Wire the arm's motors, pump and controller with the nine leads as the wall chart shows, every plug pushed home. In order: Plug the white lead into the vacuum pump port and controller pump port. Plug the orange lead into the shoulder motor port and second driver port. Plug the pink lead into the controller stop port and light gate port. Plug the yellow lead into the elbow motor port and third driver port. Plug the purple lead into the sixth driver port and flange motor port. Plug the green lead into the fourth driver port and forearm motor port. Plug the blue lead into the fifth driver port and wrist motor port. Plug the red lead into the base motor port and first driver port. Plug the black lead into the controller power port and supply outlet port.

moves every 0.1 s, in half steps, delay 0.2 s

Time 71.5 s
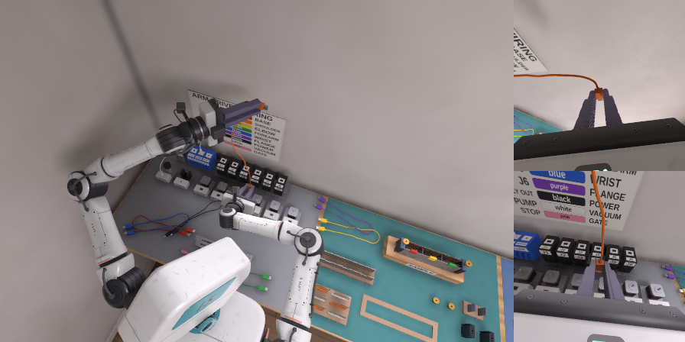C559 R500778392530558576593500463017e546717311 L502657398582518554513402513017e384680345

R504514482 L442562550467474549500e563454488
R507516481 L440560548467474549500
R507516481497500500500 L439564547467474549500
R505518483 L440568545474476547500
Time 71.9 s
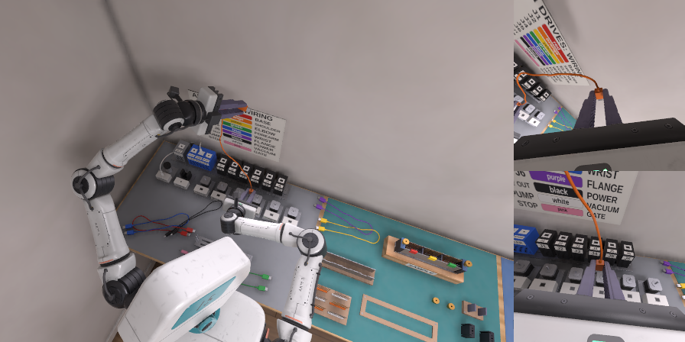C559 R501781388530558576593500463017e547717311 L489671410559558556542419541017e397672343

R504518484499500501500 L447570544495496543500
R504516487499500501500 L453572544515518536500
R501518490 L455574545526534533500
R501520490 L462572543531542532500
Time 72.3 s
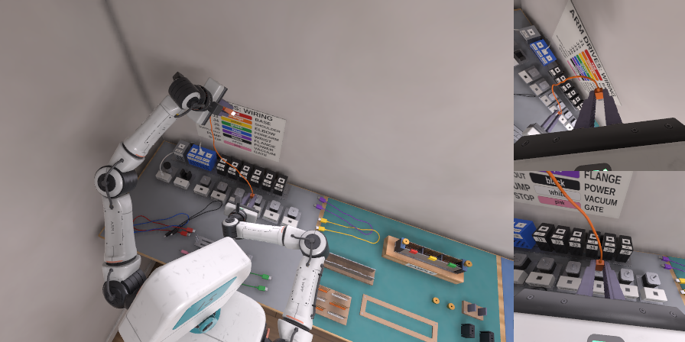C559 R502784384529559575593500463017e549719310 L478685419530579553562441552017e405672345

R503520491497500500500 L467574540531542532500
R503518491 L468574536531542532500
R503520494 L470574535532540533500
R501520496 L471574533532540536500
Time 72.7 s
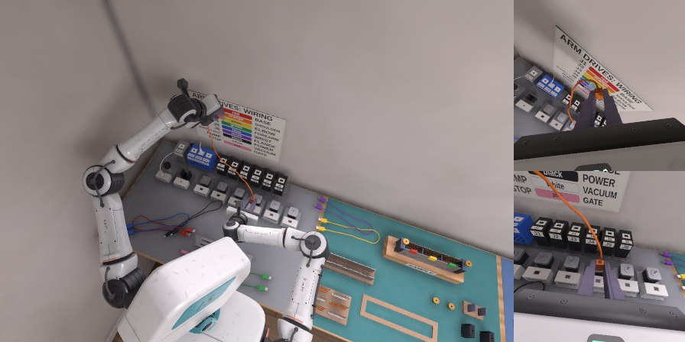C559 R503789382529561574593500463017e550721310 L469702429529573562586452517017e390682348

R501520499 L473572532532538536500e455534498
R500522500 L474568530532536536500
R499520499e492504503 L475562526529532536500
R499516499e492502503 L478558523525526532500
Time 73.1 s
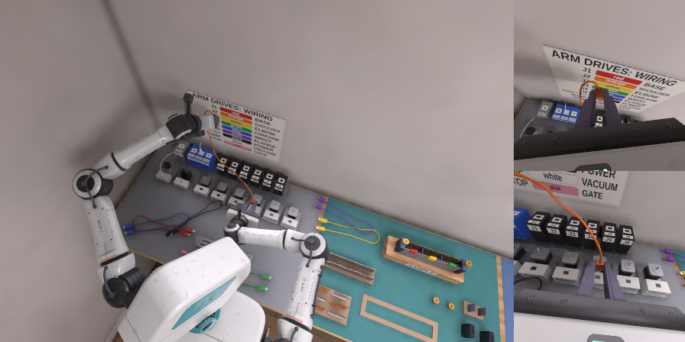C559 R503794381529561574593500463017e549724310 L462720437530564571595482476017e380690348

R500512500 L482544519513516518500
R500512500 L488530513
L493514507500500500500
hold
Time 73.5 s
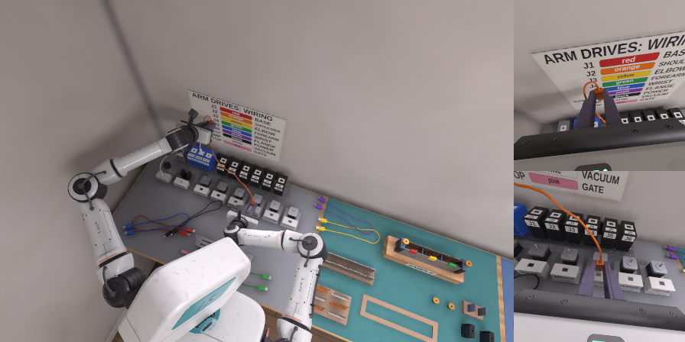C559 R503797381529561574593500463017e548725310 L459730441531560574593499462017e376695348

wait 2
L500500500
hold
R503502500500502500500
R506506500500504500500
R504510498501504501500
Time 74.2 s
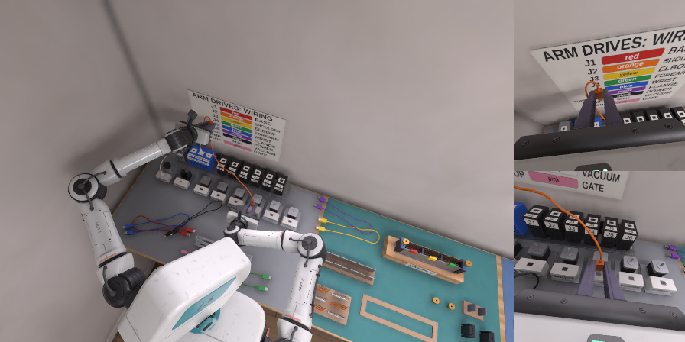C559 R503797381530561574593500463017e548725310 L458730441530560574593499463017e376695349

R501512499
R500512500500502500500
R500510500
R500510500
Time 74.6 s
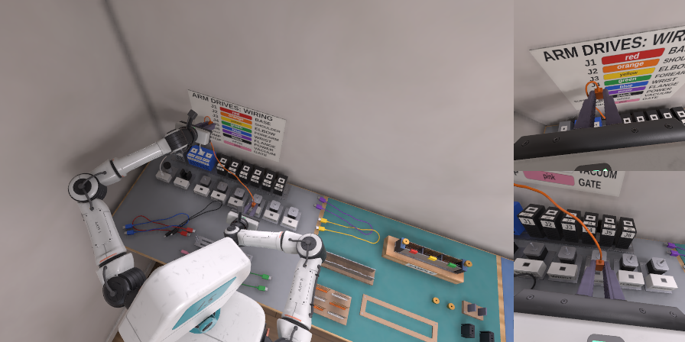C559 R504800381531561573592500461017e548727310 L458730441530560574593499463017e376695349

R500510500
R500512500
R500512500
R500512500
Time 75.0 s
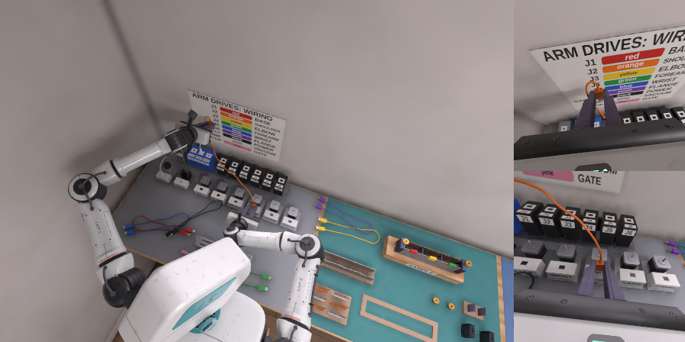C559 R504802381531561573592500461017e547729310 L458730441530560574593499463017e376695349

R500514500
R500518500 L500502500501500501500
R500518500
R500520500
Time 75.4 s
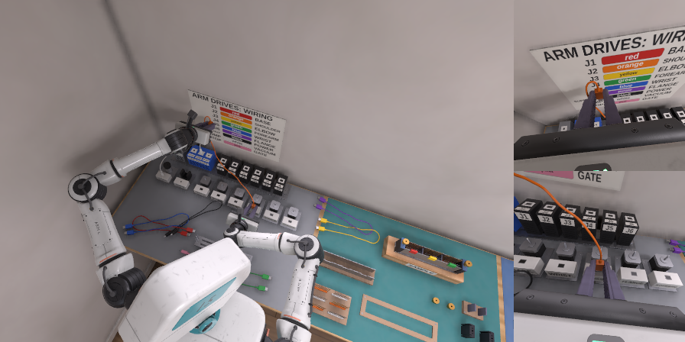C559 R504803381531560574592500460017e546730310 L458730441530559575593500463017e376695349

R500524500
R500528500
R500526500
R500530500
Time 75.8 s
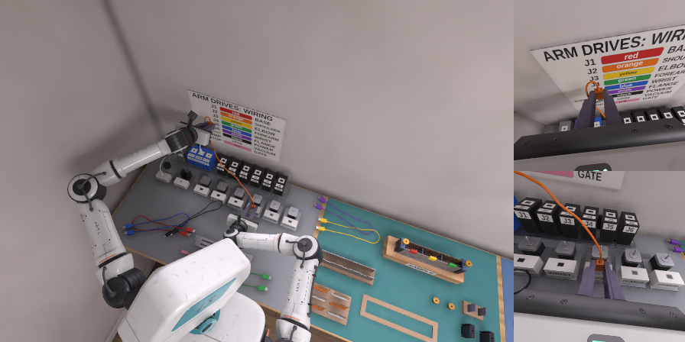C559 R504805381532559574592500460017e546731310 L458730441530559575593500463017e376695349

R500534500
R501538499
R502504504500500500500
R500504503497500500500
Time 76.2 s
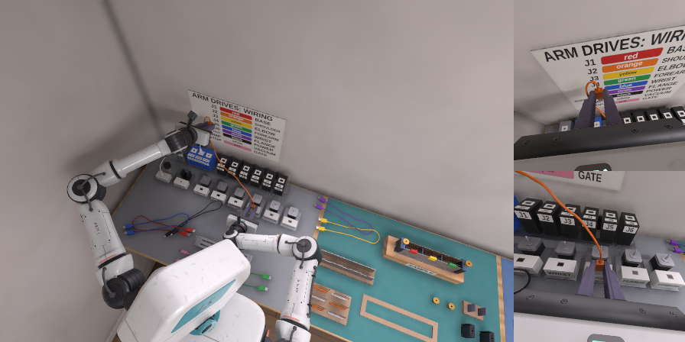C559 R504805381532557576592500461017e545732310 L458730440530559575593500463017e376695349

hold
hold
hold
hold
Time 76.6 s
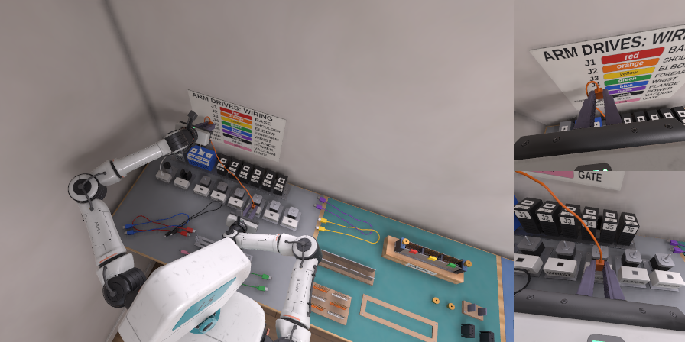C559 R504805381533558575592500460017e545732310 L458730441530559575593500463017e376695349

hold
R500500500500500500500
hold
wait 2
R500500500500500500510
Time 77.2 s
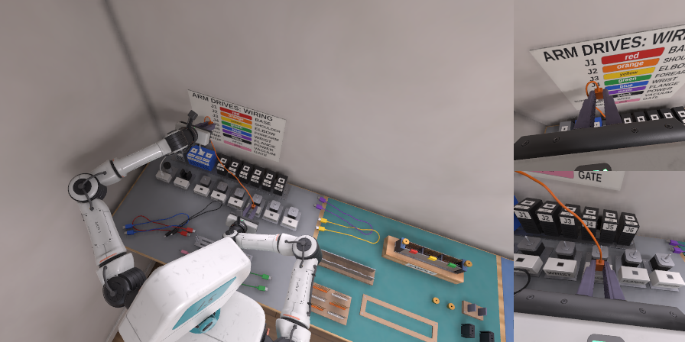C559 R504805381533558575592500460017e545732310 L458730441530559575593500463017e376695349

hold
hold
hold
hold
R497490494
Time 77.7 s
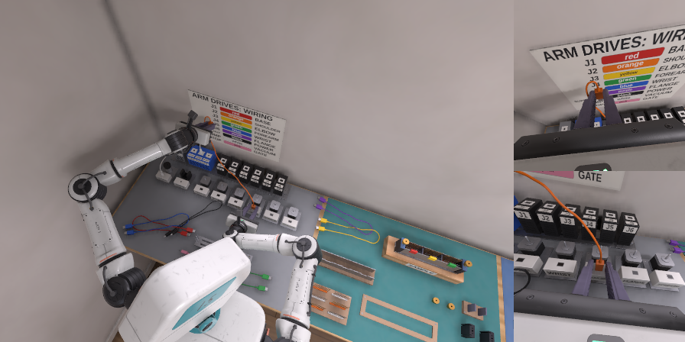C559 R504805381533558575592500460027e545732310 L458730441530559575593500463017e376695349

R492472482499500501500
R492440468
R496410455
R510394454e532436492 L508508488
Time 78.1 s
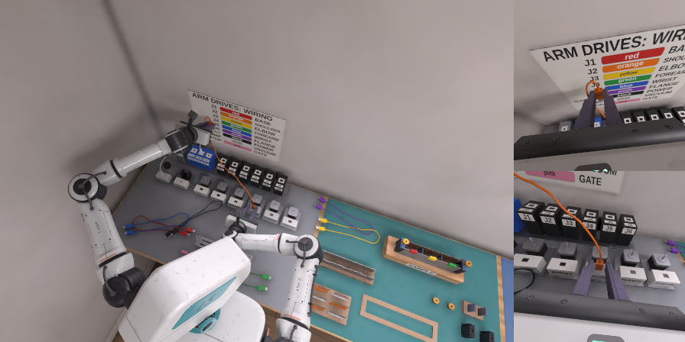C559 R502798377532558575592500461027e547728310 L458730441530559575593500463017e376695349

R527388462e541430483 L519522471
R544390471e554428472 L537538450
R560396472 L555552428
R571402471 L564560415
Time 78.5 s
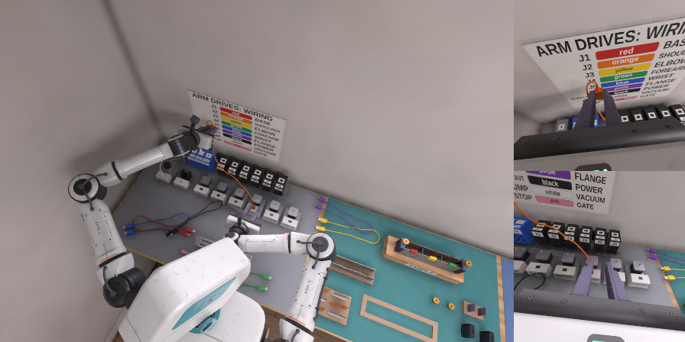C559 R507774369532558575592500461027e557714306 L462735435530559575593500463017e376696349

R577408468 L566564411
R581412467 L563564413e544506520
R585414465 L561568415e551504521
R588416465 L559578421
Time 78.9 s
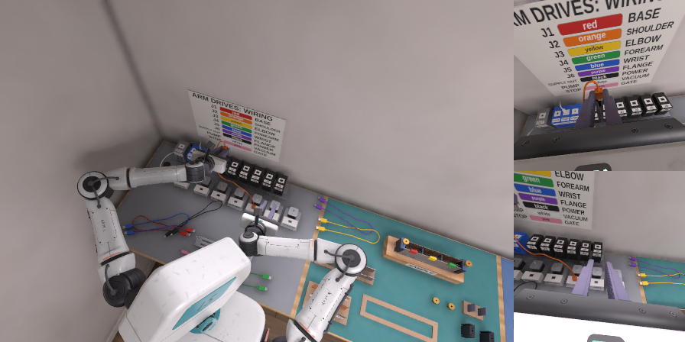C559 R523754361532558575592500461027e574702292 L476749416530559575593500463017e383697352

R590420464e564472395 L553588429
R590422464 L533594468
R587420464 L508596518
R585420465 L489576567e502542507
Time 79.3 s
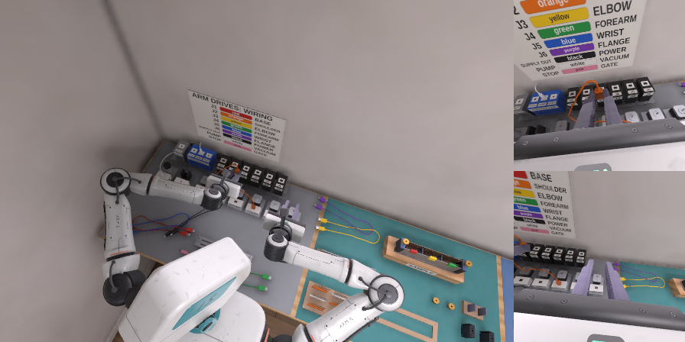C559 R543736353532558575592500461027e588696268 L487767402530559575593500463017e396704358

R588420465 L479544601e489518500
R583424465 L476522612
R577432468 L476514607
R557448477 L481516578
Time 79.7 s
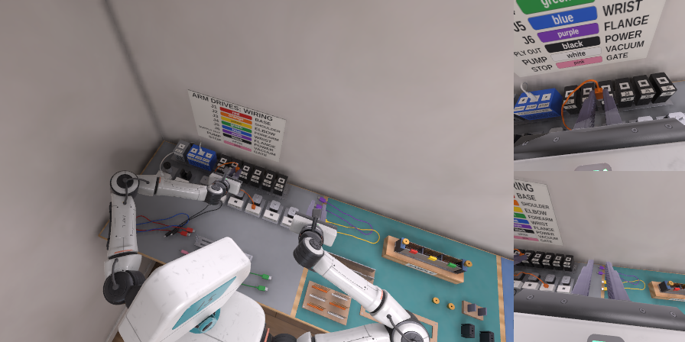C559 R562718345532558575592501461027e595698247 L484779421530560575593500463017e395711359

R536468485 L488522541
R518484492 L495516517
R507494498
hold
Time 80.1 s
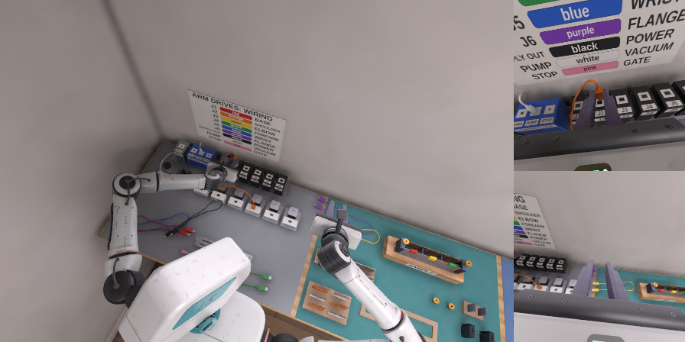C559 R571710341532558575592500461027e596700240 L481783432530559575593500463017e396714359

R500500500
hold
hold
hold
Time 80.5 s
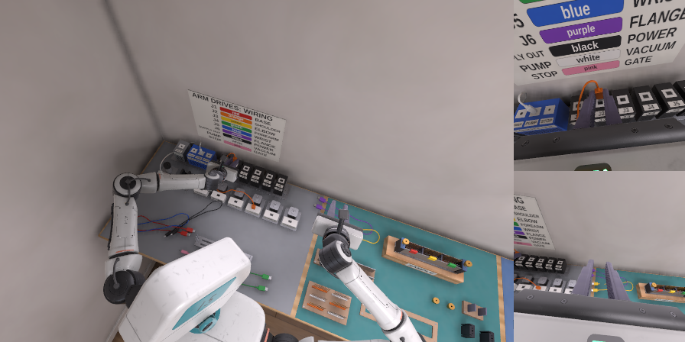C559 R571710341532558575592500460027e596700240 L481783432530559575593500463017e396714359

L499502501
L497506500
L497510500501500499500
L497512500e504502501
L499512501e504502501
L500510500
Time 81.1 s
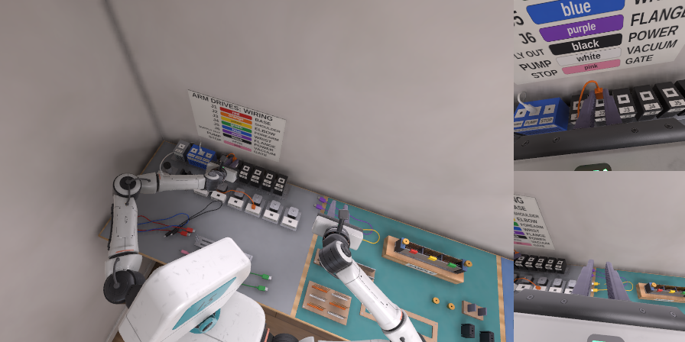C559 R571710341532558575592500460027e596700240 L481785432530559575593500463017e396715359

L500512500
L500512500
L500510500
L500510500
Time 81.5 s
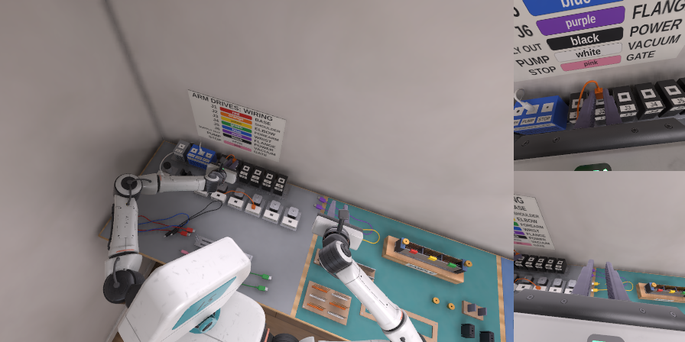C559 R571710341532558575592500460027e596699240 L481788432530559575593500463017e396716359

L500514500
L500516500
L500520500
L500520500
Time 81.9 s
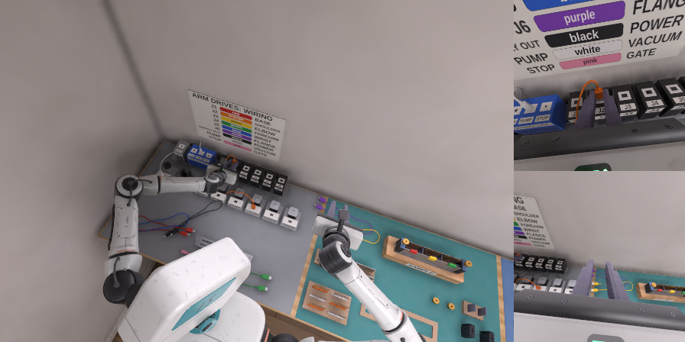C559 R571710341532558575592500460027e596699240 L481789432531558575593500463017e396718359

L500524500
L500528500
L500532500
L500536500
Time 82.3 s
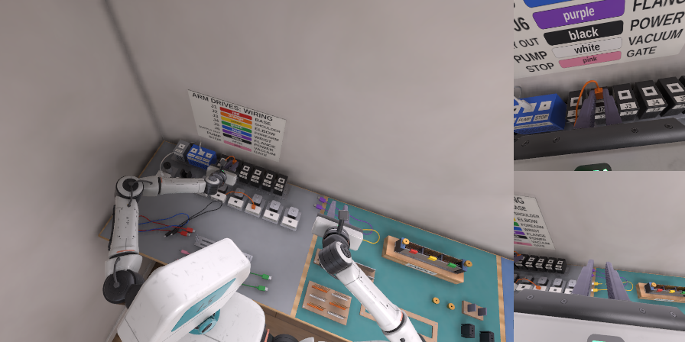C559 R570710341532558575592500460027e596699240 L481790432531557576593500463017e396719359

L500532500
L500538500
L500542500
L500546500
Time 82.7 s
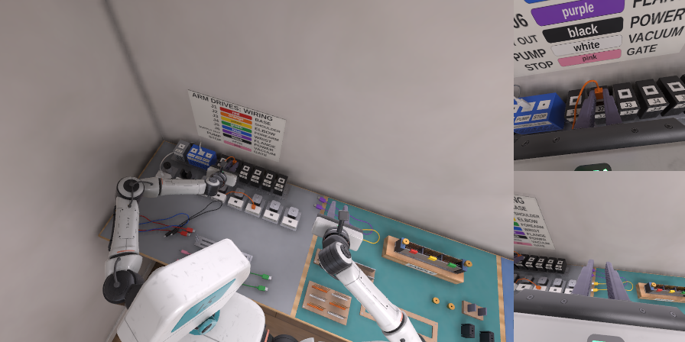C559 R570710340532558575592500460027e596699240 L481791432531556577593500463017e396721359

L500552500
L502506504499500501500
hold
hold
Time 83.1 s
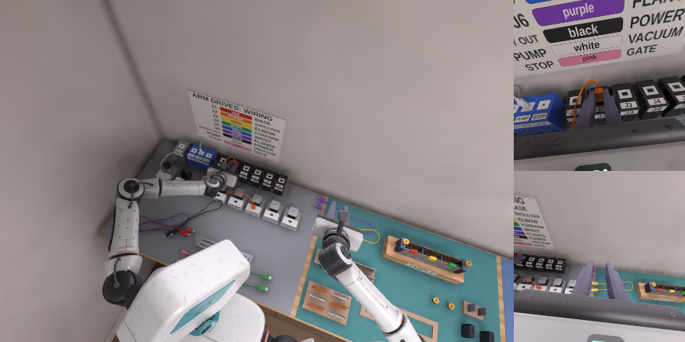C559 R570710340532558575592500460027e596700239 L481791432531554578593500463017e396722359

hold
hold
hold
L501502501
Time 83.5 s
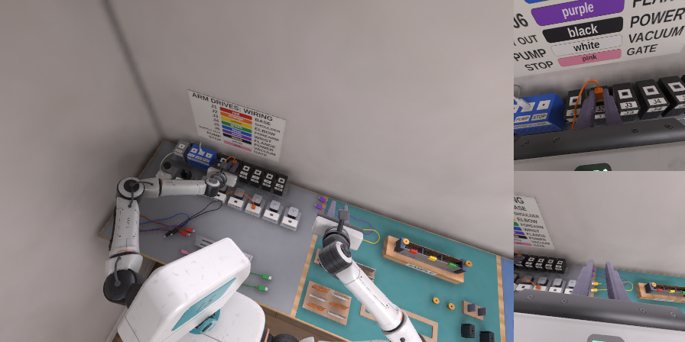C559 R571710341532558575592500460027e596699240 L481791432531555577593500463017e396721359

hold
hold
hold
L500500500
hold
hold
hold
L500500500500500500510
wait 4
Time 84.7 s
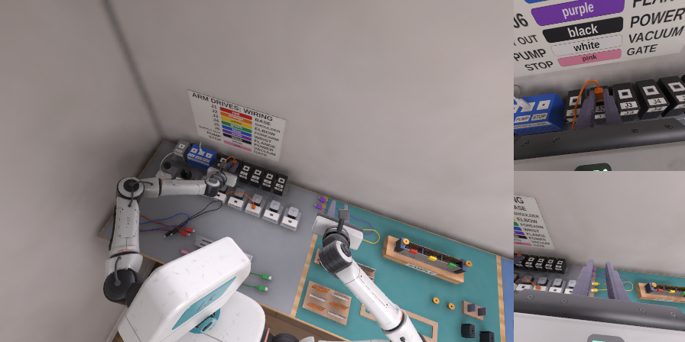C559 R571710341532558575592500460027e596699240 L481791432531555577593500463027e396721359

L498494496
L494482489
L488458475
L482434461497500500500
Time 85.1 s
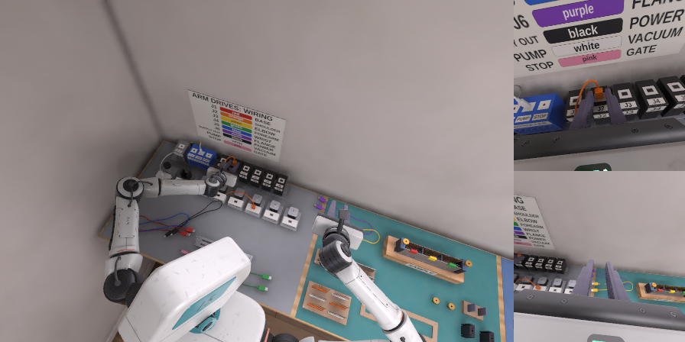C559 R571710341532558575592500460027e596699240 L480789431531556577593500463027e394720359

L475420457496498502500e460448487
L468416461493496502500e461440483
L452426466490494502500
L434440465489494503500
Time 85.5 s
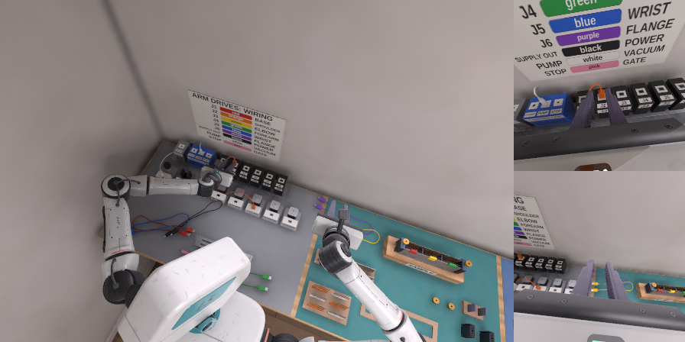C559 R571710341532558575592500460027e596699240 L475773422529558576593499464027e385710356

L423454462487492505500
L416462461487492505500
L413470458487492505500
L410474459487492505500e429492450
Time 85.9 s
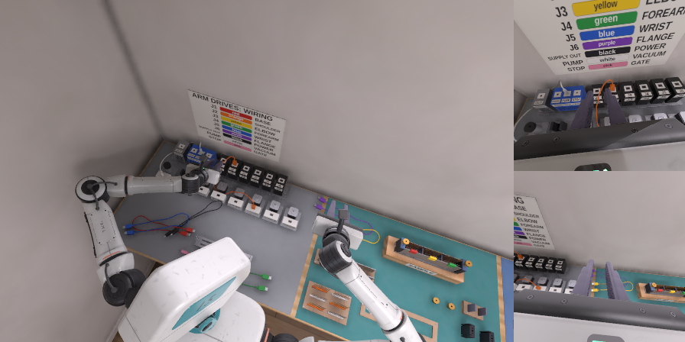C559 R571710341532558575592500460027e596700240 L459762414524565572595499469027e371704349

L410474459487492505500e432496447
L411476457487492505500
L411476457487492505500
L410476459489492503500
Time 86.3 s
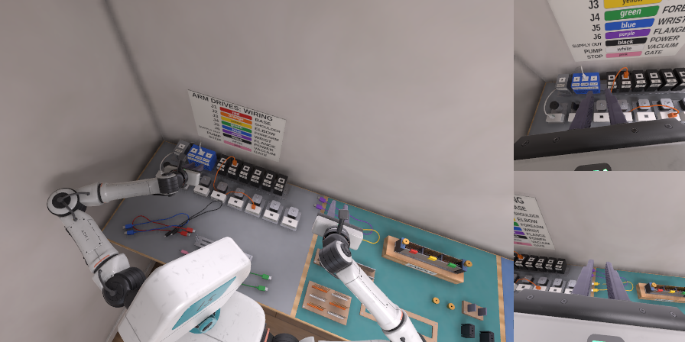C559 R571710341532558575592500460027e596699239 L439756405518571568597499475027e355704337

L414476460492494503500
L421478464492496503500
L438484472
L461490483
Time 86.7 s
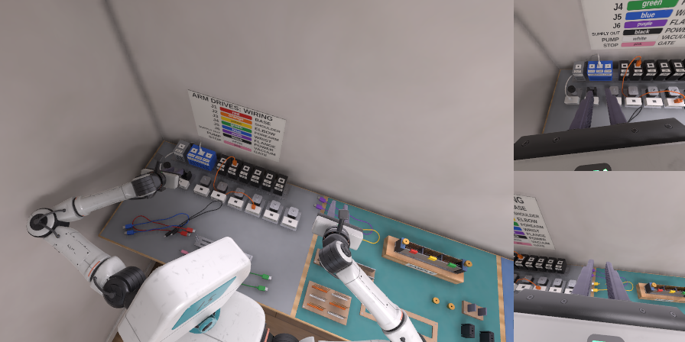C559 R571710341532558575592500460027e596699239 L421750397515576563598499479027e343712324

L479494491
hold
hold
hold
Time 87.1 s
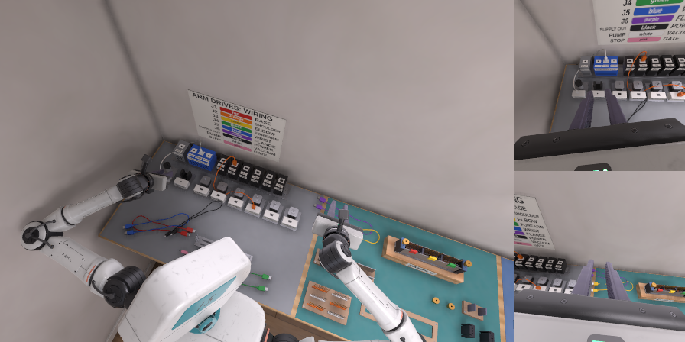C559 R571710341532558575592500460027e596699239 L415749394514577563598499479027e340715319

B500500505
B500500518
R499500501 L497500500 B500500535
B500500549
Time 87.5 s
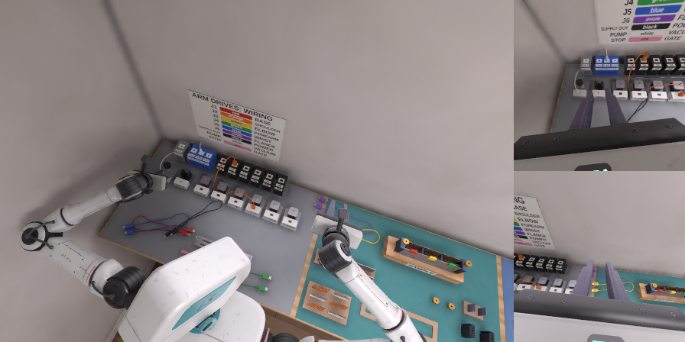C559 R569710344530558575593500462027e596699243 L412749393512577563598500481027e339715317

B500500560
R499500501 L497500500 B500500565
L499500499500498500500 B500500565
B500500560
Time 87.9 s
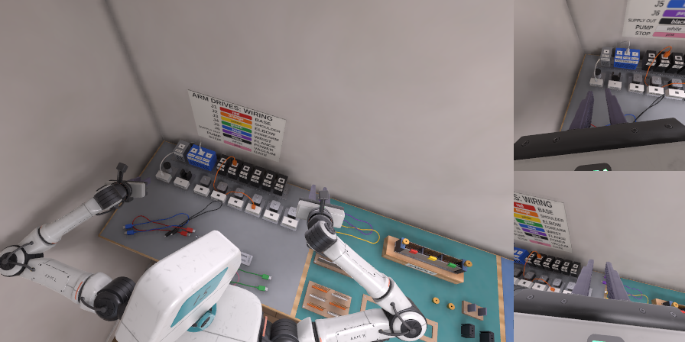C559 R550710361517558579598500479027e595699266 L387749382501577564600500498027e329715294

B500500550
R501500499 B500500537
L501500501 B500500520
hold
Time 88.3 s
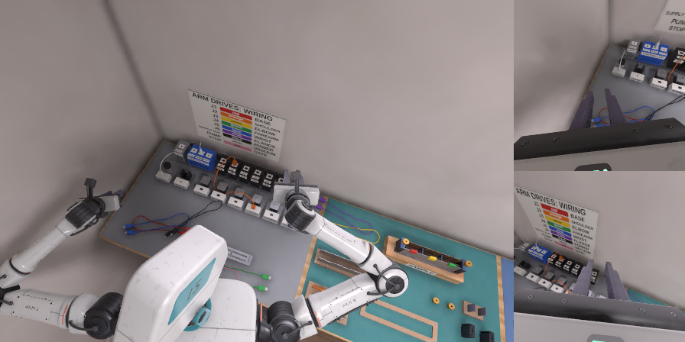C559 R531710374505558581600500494027e590699287 L367749369491577564599499515027e324715273

R504500498 L503500503
hold
L500500500500502500500
hold
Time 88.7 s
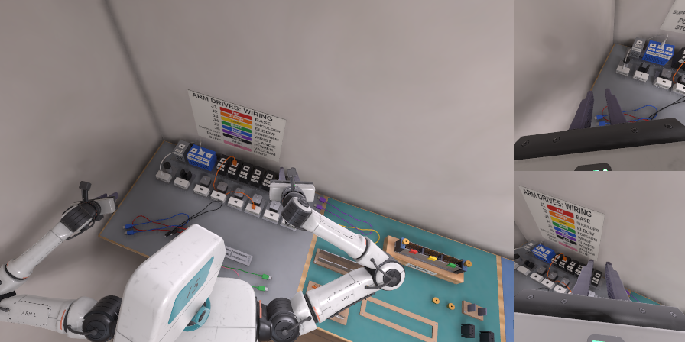C559 R531710374504558581600500495027e590699288 L367749369490577563599500516027e323715273

L500500500500500500500
hold
hold
hold
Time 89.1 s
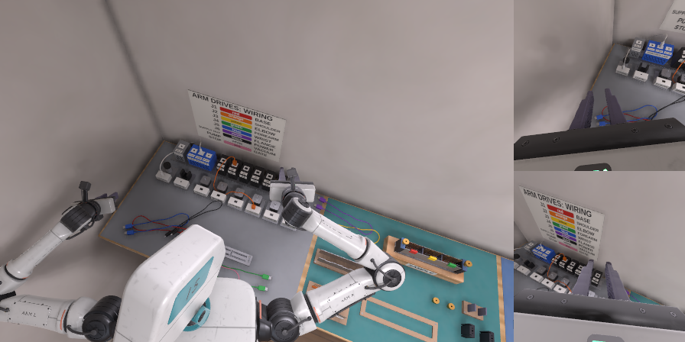C559 R531710374504558581600500495027e590699288 L367749369491577564599500515027e323715272

R481510493497492492500
R459524486495480482500
R436538475494468469500
R420546468492458459500
R417546468490452455500
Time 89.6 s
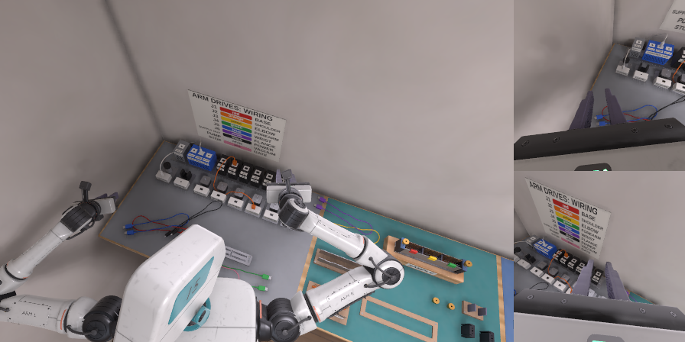C559 R525713372501560580599491506027e588698292 L367749369491577563599500515027e323715272

R421546470492448456500e471480533
R427542472493448458500e474480530
R431540471493448458500e471482533
R433538472495446459500e470486532
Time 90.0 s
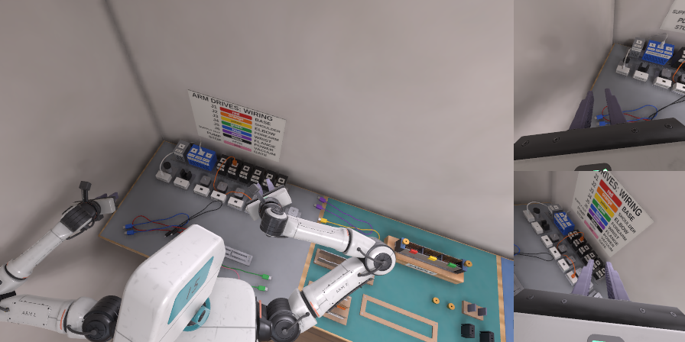C559 R507724365494566575582460541027e582693300 L367749369490577563599500515027e323715272

R434536473499446460500e470490532
R437536473499444460500e468490531
R438536475499444463500e467490529
R440534476500444465500
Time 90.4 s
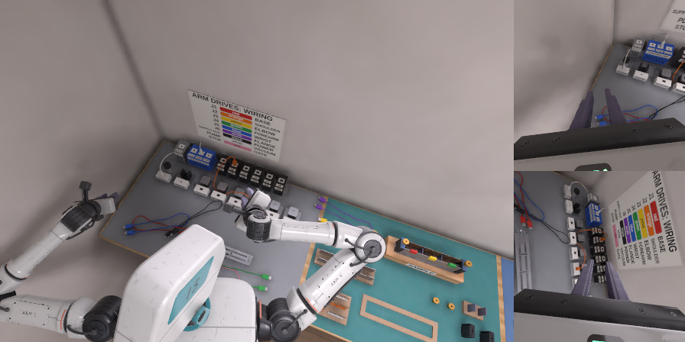C559 R492732359486571569543441569027e575690307 L367749369490577563599500515027e323715272

R438534475503442465500
R440532476503442465500
R441532475503442467500
R443532476505440469500
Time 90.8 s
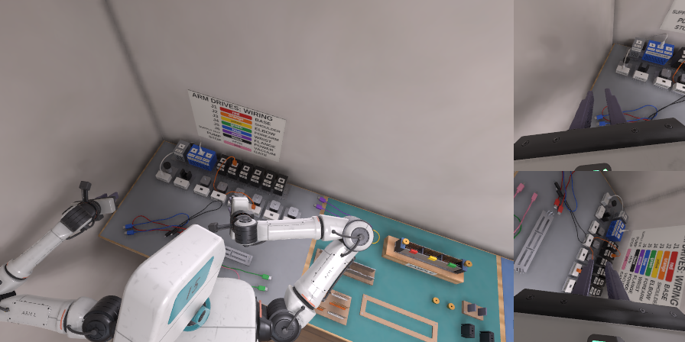C559 R477740353478576561486435575027e567689314 L367749369490577563599500515027e323715272

R443532476508440469500e464494524
R443534476509440470500
R443534476509440473500
R443536476511438474500
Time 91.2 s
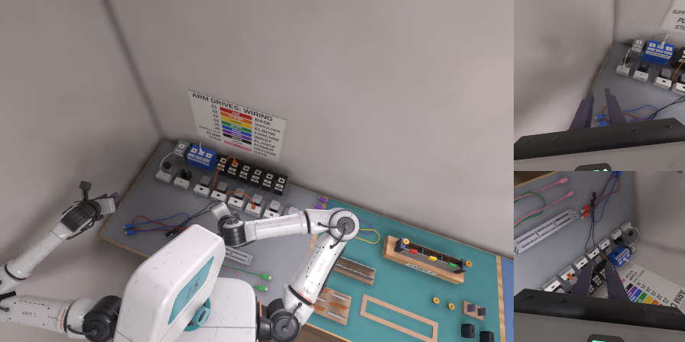C559 R464748348471579553440441555027e559688320 L367749369490577563599500515027e323715272

R446538476512438476500
R446540476514438477500
R447542477515438478500e462508519
R450548477516438480500e462510519
